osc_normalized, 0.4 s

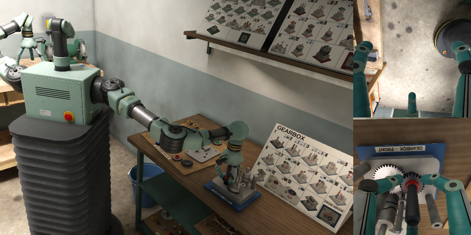R -19 -763 76, 0 0 -100, 94 33 0, 37, tips 0 -26 146, 23 14 146, -23 14 146. L 460 449 321, 0 0 -100, 0 -100 0, 142, tips 0 82 147, 71 -41 147, -71 -41 147. Base. Camera -1051 -624 842, 89 10 -44, 15 -98 9

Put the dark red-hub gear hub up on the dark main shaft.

[-0.002, 0.003, -0.003, 0.000, 0.001, 0.015, 0.68, 0.000, -0.037, 0.014, 0.048, 0.025, 0.028, -0.050, 0.029, 0.031, 0.000, 0.000, 0.000, 0.000, 0.000, 0.000, -1.00, 0.000, 0.000, 0.000, 0.000, 0.000, 0.000, 0.000, 0.000, 0.000, 0.000, 0.000, 0.000]
